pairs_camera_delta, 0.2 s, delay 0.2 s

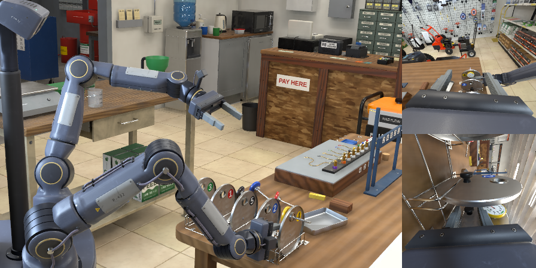R 237 298 1562, 72 -1 70, 12 -98 -14, 40. L 86 -41 1605, 73 53 -42, -65 36 -67, 80. Camera 793, 3 -96 -29

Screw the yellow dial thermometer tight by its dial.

R: position x=-51 y=-16 z=-53 rotation rx=-3.8 ry=-2.3 rz=+4.2 | L: position x=+0 y=+0 z=+0
